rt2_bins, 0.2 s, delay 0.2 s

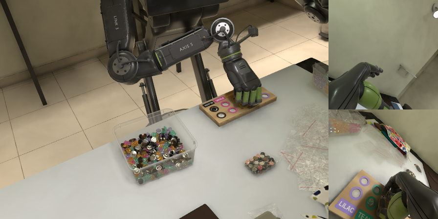R 399 65 11, 1 0 -100, 97 25 1, 2, tips 18 33 107, 19 57 108, 7 43 74, -10 40 65, -21 39 59. L 544 133 390, 38 -92 -11, -91 -35 -22, 96, tips 15 12 123, 21 -106 124, 4 -106 125, -13 -107 122, -28 -104 102. Camera 1066 -311 602, -77 15 -62, 26 96 -9

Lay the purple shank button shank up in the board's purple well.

0 128 128 132 128 128 128 255 128 129 128 129 127 129 128 128 126 128 128 127 129 128 127 128 128 128 128 128 128 0 128 128 128 128 128 128 128 128 128 128 128 128 128 128 128
